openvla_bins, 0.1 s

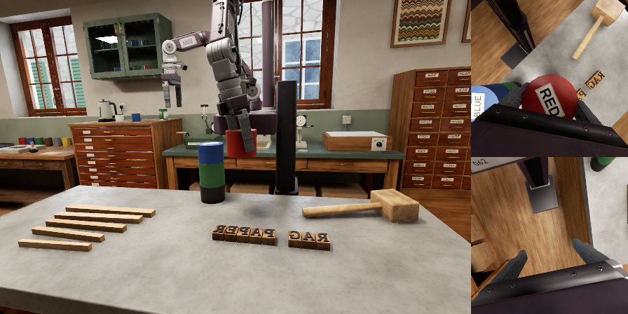R -307 -259 1196, 3 98 22, -21 22 -95, 110. L 22 -36 721, 23 93 27, 34 18 -92, 92. Camera 339, -3 -98 -21

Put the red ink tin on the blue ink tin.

128 128 128 128 128 128 255 118 116 137 128 128 128 189
